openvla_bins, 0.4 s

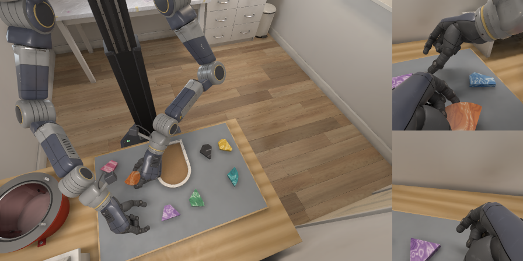R -172 286 623, 59 27 76, 27 82 -50, 38, tips 15 10 125, 15 84 125, 6 43 74, -10 40 66, -22 39 60. L -227 178 705, -64 51 57, -21 -83 51, 32, tips 15 -14 125, 15 -78 125, 6 -44 66, -10 -40 59, -21 -40 53. Base. Camera 763, 4 -53 -85

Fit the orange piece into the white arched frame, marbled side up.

128 128 128 128 128 128 102 128 128 128 128 128 128 128 128 128 128 128 128 128 128 128 211 118 137 131 87 59 46 129 128 128 128 128 128 128 127 128 128 127 127 128 128 128 128 128 128
